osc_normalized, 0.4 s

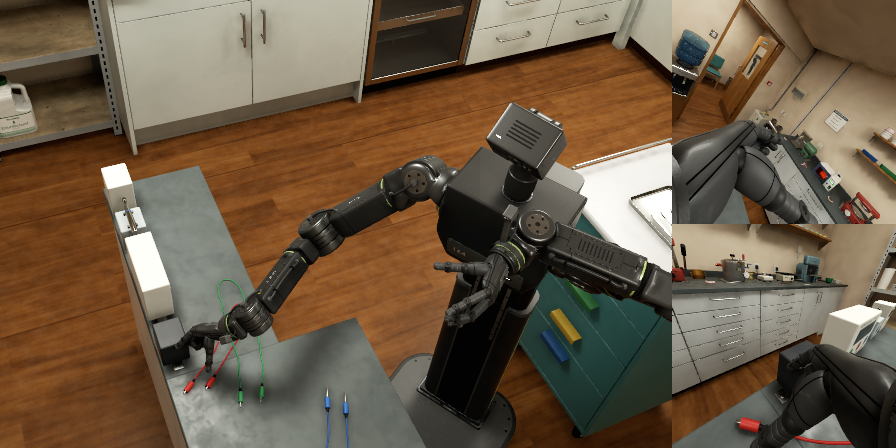R 606 -475 84, 56 -2 -83, -1 -100 2, 61, tips 13 -11 103, 13 89 104, 5 36 62, -9 34 56, -18 33 50. L 491 42 666, 65 -73 -18, -75 -67 1, 81, tips 13 10 103, 18 -89 104, 3 -90 105, -11 -90 102, -24 -88 86. Base. Camera 1260 278 1670, -57 -34 -74, -58 81 7

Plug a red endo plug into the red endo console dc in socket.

[0.002, 0.006, -0.011, 0.000, 0.000, 0.000, -0.51, 0.000, 0.000, 0.000, 0.000, 0.000, 0.000, 0.000, 0.000, 0.000, 0.000, 0.000, 0.000, 0.000, 0.000, 0.000, 0.000, 0.000, 0.000, 0.000, 0.000, 0.000, -1.00, 0.000, 0.000, 0.000, 0.000, 0.000, 0.000, 0.000, 0.000, 0.000, 0.000, 0.000, 0.000, 0.000, 0.000, 0.000, 0.000, 0.000, 0.000]
